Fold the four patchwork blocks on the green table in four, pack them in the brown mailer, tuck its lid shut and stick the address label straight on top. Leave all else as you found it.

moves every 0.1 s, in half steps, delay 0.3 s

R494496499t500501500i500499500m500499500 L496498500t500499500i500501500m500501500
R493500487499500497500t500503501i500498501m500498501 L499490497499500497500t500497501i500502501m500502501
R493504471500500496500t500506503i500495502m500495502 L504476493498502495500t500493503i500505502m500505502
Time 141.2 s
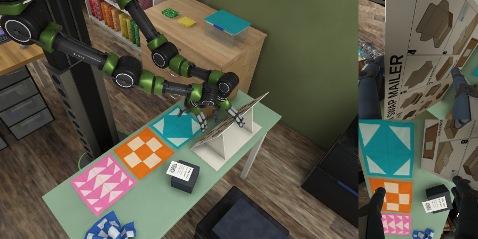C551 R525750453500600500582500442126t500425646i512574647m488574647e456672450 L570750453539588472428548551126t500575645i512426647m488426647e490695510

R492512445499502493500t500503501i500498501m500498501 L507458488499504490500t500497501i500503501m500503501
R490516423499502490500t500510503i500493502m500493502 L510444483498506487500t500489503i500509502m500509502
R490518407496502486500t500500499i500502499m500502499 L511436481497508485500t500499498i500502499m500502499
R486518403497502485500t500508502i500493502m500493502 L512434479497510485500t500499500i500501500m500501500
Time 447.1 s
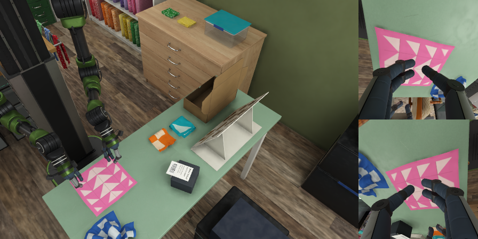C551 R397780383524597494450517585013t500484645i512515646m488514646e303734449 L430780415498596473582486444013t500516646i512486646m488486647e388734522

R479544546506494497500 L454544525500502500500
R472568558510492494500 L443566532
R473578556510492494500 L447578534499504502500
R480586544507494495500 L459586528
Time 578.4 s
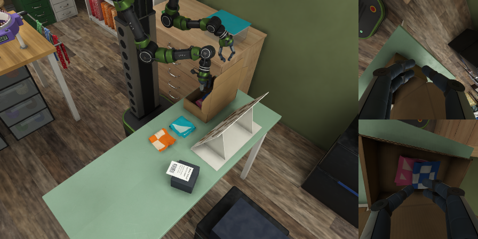C551 R549769534520596518541475587016t500483645i512516647m488516646e463729562 L585762594515595474598482491013t500515645i512486647m488486647e493731662

R463492500491456500500 L459498463507524499500
R463496500485458498500 L460498461507524499500
R466498499481460496500 L461498460507524499500
R466500499480460495500 L459500459506524497500
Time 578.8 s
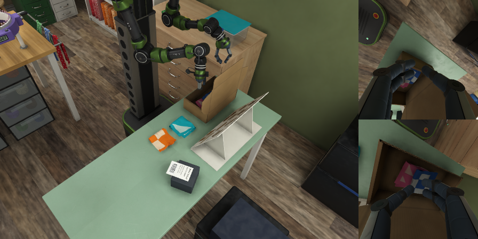C551 R542765534516596523519475595015t500483645i512515646m488515646e457731563 L579762589513596476596482477013t500515645i512486647m488486647e494731664

R467500498480460495500 L459500459506524497500
R467500498481460496500 L459500459506524497500
R467500498481460496500 L460502457505522498500
R468502496481460496500m500499500 L459504454504522497500
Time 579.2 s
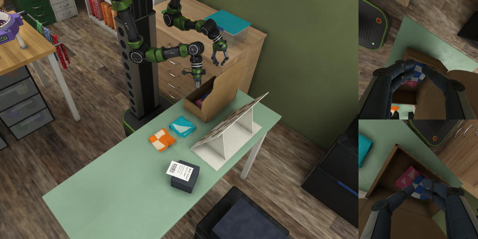C551 R537765534512598517497483599014t500484645i512515646m488515646e450732565 L573762583510597479592482464013t500515645i512486647m488486647e497732665

R468504496480460495500 L459508454504522497500
R471504495480460495500 L459510454504522497500
R471506495480460495500 L459512454504522497500
R472506493481460496500 L458514452504522497500
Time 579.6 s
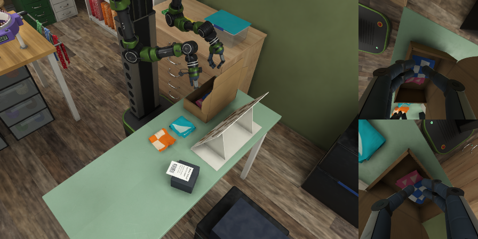C551 R532765533511599509475494596014t500484645i512515646m488515646e442734568 L567762576510598481586482452013t500515645i512486647m488486647e500732665

R473508492481460496500 L458514452504522497500
R476508489481462496500t500502500i500499500m500499500 L458516452504520497500
R480510491482464495500t500505498i500496499m500497499 L461516455504520497500
R483508490484468496500t500501500i500499500m500499500 L465514460504516497500
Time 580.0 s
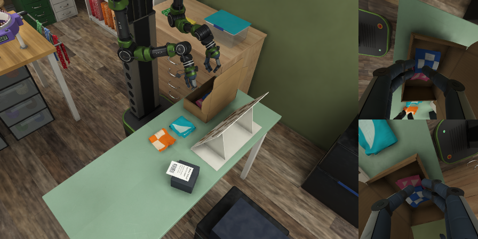C551 R527766532512599501454505589014t500484645i512515646m488514646e433734570 L560764568509598482579482442013t500515645i512486647m488486647e504733663

R486508492486474497500t500499500m500501500 L472512468503514499500
R490506494490482497500 L479508477501510498500
Rm500501501
R496502500498494499500
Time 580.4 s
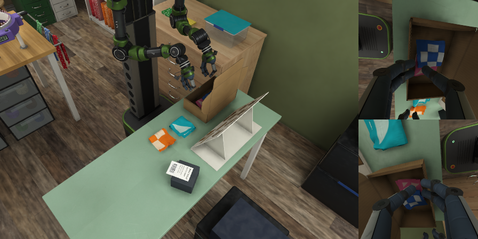C551 R524767530514599494437514576009t500487644i512513646m488513646e425734573 L554767561509598484572483433013t500515645i512486647m488486647e506733660

R497500501
hold
hold
hold
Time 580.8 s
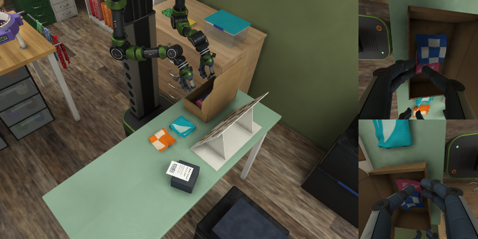C551 R523768529516598491431517571012t500485645i512513646m488514647e422733574 L552768558509598484569483430013t500515645i512486647m488486647e507734659

hold
hold
L501498503
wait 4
B500495500
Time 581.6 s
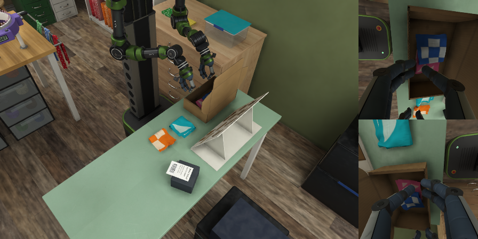C551 R523768529516598492431517570012t500485645i512513646m488514647e422733574 L552768558509598484569482430013t500515645i512486647m488486647e507734659

B500485500
B500472500
L491498495 B500461499
B500451499
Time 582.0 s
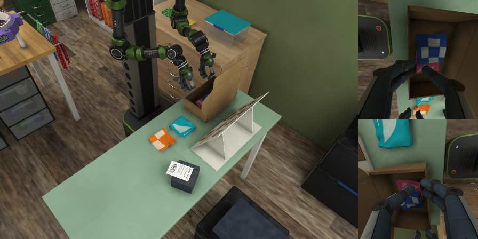C551 R523768528516598491431517570012t500485645i512513646m488514647e422733574 L552768557508598484569482430013t500515645i512486647m488486647e507733659

B500444499
B500438499
B500435499
B500434499
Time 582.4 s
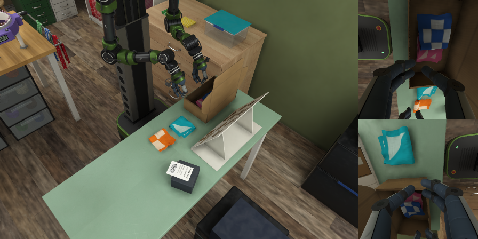C551 R510768516516598491431517570012t500485645i512513646m488514647e411733563 L539768544509598484569482430013t500515645i512486647m488486647e497734648

B500436499
B500438499
B500443499
B500450499
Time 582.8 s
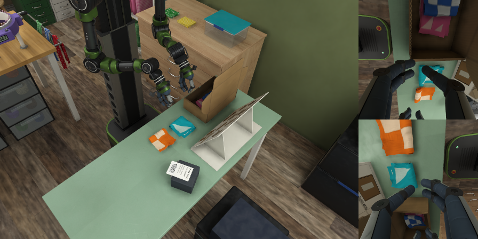C551 R490768496516598491431517570012t500485645i512513646m488514647e392733544 L519768525509598484569482430013t500515645i512486647m488486647e477733629

B500459499
B500469499
B500481500
hold
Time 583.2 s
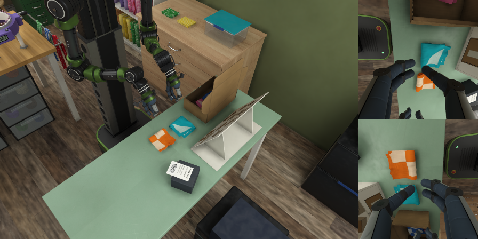C551 R473768479516598492431517571012t500485645i512513646m488514647e374733527 L502768508509598484569482429013t500515645i512486647m488486647e460733611

R503498506
hold
hold
hold
